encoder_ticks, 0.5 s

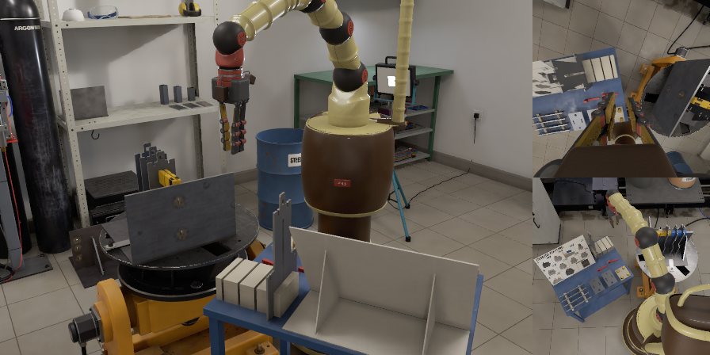R joints 20 36 15 59 -1 70 1, 723 -262 1066, 0 -1 -100, -37 -93 1, 24. Torso joints 225. Base. Camera 1953 131 1439, -91 -22 -34, -23 97 -1
2281,2455,2216,2720,2039,2845,2062,24,225,0,0,2048

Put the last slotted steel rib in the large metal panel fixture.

2167,2572,2176,2604,2043,2879,2091,24,225,0,0,2048
